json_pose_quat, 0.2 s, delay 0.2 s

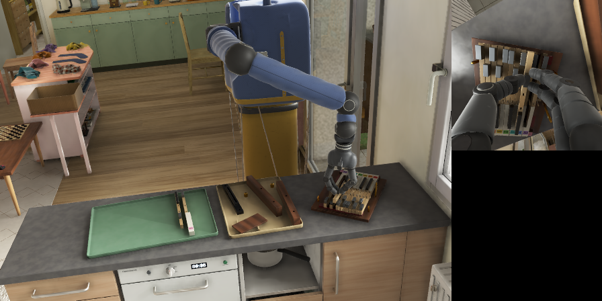R 756 187 90, 0 -7 -100, -41 -91 6, 4, tips 0 -14 176, 15 13 177, -15 12 178. Base. Camera 2379 -223 1131, -89 -1 -45, 3 100 -8
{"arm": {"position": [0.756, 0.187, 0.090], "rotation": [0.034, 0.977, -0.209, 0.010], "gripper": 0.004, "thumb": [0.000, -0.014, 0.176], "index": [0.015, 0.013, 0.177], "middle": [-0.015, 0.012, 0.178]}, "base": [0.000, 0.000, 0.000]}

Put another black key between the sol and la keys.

{"arm": {"position": [0.755, 0.187, 0.084], "rotation": [0.037, 0.977, -0.210, 0.014], "gripper": 0.000, "thumb": [0.000, 0.005, 0.168], "index": [0.015, -0.003, 0.170], "middle": [-0.015, -0.003, 0.172]}}
